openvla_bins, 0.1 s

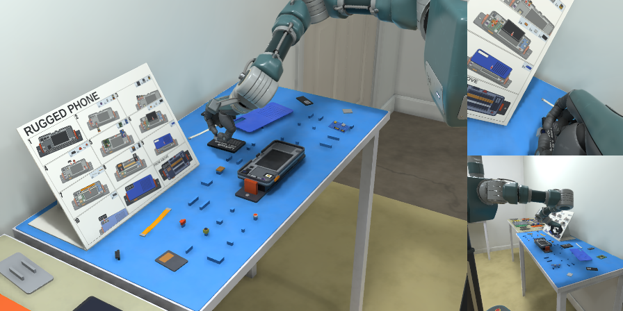R -38 -46 1525, -8 78 62, -60 -53 60, 0, tips 18 35 106, 19 56 108, 7 44 67, -10 41 60, -21 40 53. Base. Camera 799, -3 -86 -50

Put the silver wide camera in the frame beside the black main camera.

138 134 116 129 120 125 0 128 128 128 128 127 127 128 128 127 128 128 127 128 129 127 128 128 128
